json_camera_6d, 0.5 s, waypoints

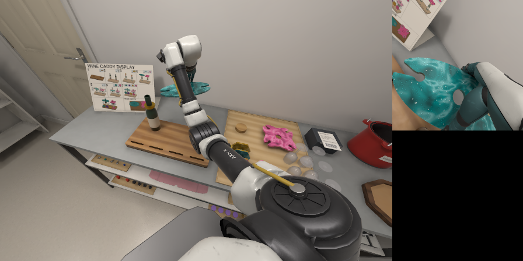R -56 -203 670, -1 75 67, -16 -66 74, 96, tips 15 -22 117, 21 111 122, 5 105 125, -13 108 121, -28 107 100. Base. Head -35 45. Camera 622, 3 -67 -74
{"arm": {"position": [-0.056, -0.203, 0.670], "rotation": [-0.987, 0.097, -0.128, -0.160, -0.658, 0.735], "gripper": 0.096, "thumb": [0.015, -0.022, 0.117], "index": [0.021, 0.111, 0.122], "middle": [0.005, 0.105, 0.125], "ring": [-0.013, 0.108, 0.121], "little": [-0.028, 0.107, 0.100]}, "base": [0.000, 0.000, 0.000], "head": [-0.608, 0.784]}

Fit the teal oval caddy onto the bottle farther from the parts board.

{"arm": {"position": [-0.183, -0.193, 0.645], "rotation": [-0.988, -0.131, 0.082, 0.148, -0.656, 0.740], "gripper": 0.096, "thumb": [0.014, -0.015, 0.119], "index": [0.020, 0.100, 0.125], "middle": [0.004, 0.105, 0.124], "ring": [-0.012, 0.104, 0.122], "little": [-0.028, 0.107, 0.100]}, "base": [0.000, 0.000, 0.001], "head": [-0.601, 0.786]}
